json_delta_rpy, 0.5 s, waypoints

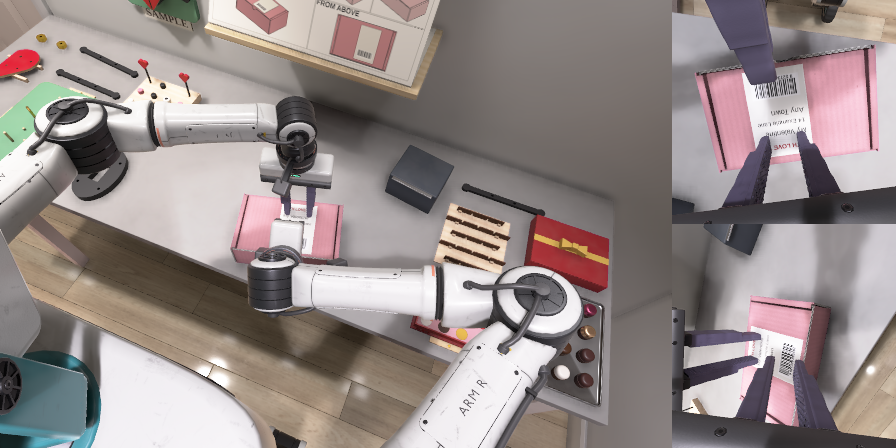R 431 -26 919, 58 18 -79, -76 -23 -61, 26. L 528 10 883, 0 0 -100, -28 96 0, 35. Base. Camera 130 -184 1601, 48 13 -87, 37 -93 7

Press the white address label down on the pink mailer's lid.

{"right": {"position": {"x": 18.8, "y": -88.0, "z": 33.5}, "rotation": {"roll": -3.5, "pitch": 10.8, "yaw": -0.2}, "grip": 0.73}, "left": {"position": {"x": -19.7, "y": -5.7, "z": 11.7}, "rotation": {"roll": -0.2, "pitch": 0.4, "yaw": 0.0}}}
